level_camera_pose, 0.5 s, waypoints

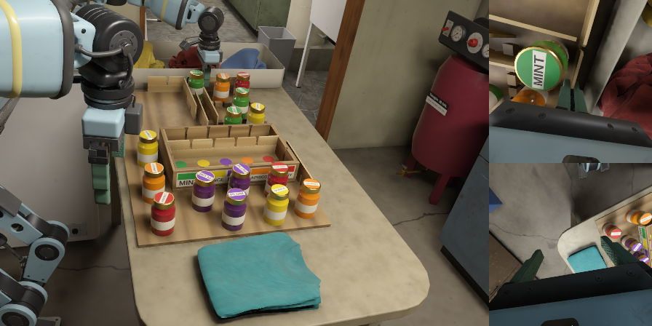R -146 431 581, 0 100 0, -4 0 100, 110. L -42 657 1432, 0 100 0, -29 0 96, 4. Base. Camera 1470, 7 55 83, 99 -13 0
R463608395500600500496500600110 L490664608500600500471500596004 B500500500

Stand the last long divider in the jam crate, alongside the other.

L490656608500600500471500596000
